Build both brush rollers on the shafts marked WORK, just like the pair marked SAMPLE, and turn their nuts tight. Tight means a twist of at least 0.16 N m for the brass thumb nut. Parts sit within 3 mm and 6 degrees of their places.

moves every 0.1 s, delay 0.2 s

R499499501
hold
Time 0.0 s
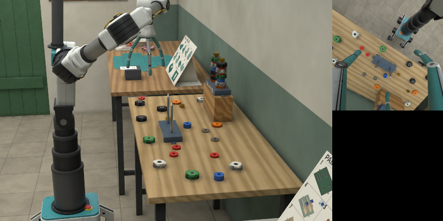C520 R478644779500600500482500598175t500404700i583548700m417548700e459582693

hold
hold
R498499501
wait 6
R500498499
R501498497499501499500
R503497493
R504496489499502498500e491498490
R506495484499503497500e487497487
R508493480498503497500e483495484
R509493476498504497500e481495483
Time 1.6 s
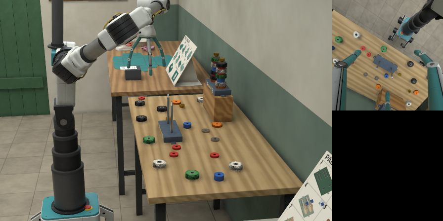C520 R480643775502600499484501599175t500404700i583548700m417548700e457582691

R511492472498504496500e479496481
R511491467498505496500e476497478
R510490463498506496500e473498476
R510489459498506496500e471499475
R510489456498507496500e468500473
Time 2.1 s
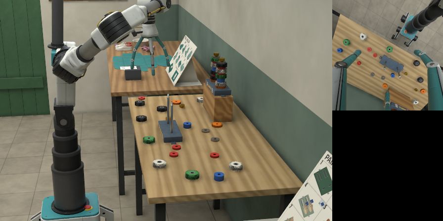C520 R485640763506600497490504599175t500404700i583548700m417548700e449579684

R509489453499507496500e466502472
R507490451499507496500e465505471
R505491448500506496500e463508469
R503493447501506497500e463512469
R500495446501506497500e462516468
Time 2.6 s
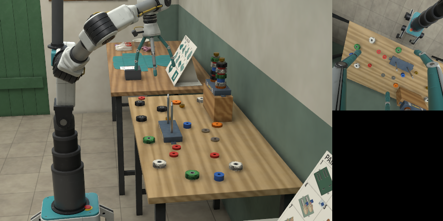C520 R489637747510599495499505600175t500404700i583548700m417548700e436580673

R498498446502506498500e463520469
R497501447503505498500e464524470
R495504449504504499500e466529470
R494508452505503500500e468532472
R493513456505501500500e472537473
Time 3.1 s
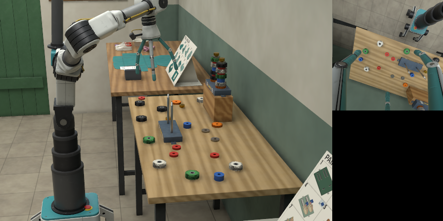C520 R489636725513599498506501600175t500404700i583548700m417548700e421587662

R493517460506500501500e476541475
R493520466507498501500e480544477
R494523473507496502500e484546479
R496526479507494502500e492547483
R497528486507493502500e496549485
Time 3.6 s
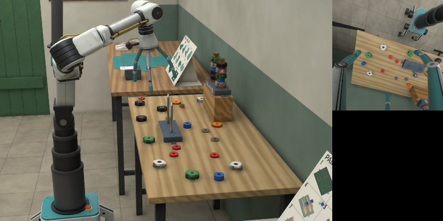C520 R487643708512599508507491599175t500404700i583548700m417548700e411602652

R499529493507491502500e502549488
R501529501507489501500e507549491
R503528508507487501500e513546495
R506527514506485501500e518545497
R507525519505484501500e523540501
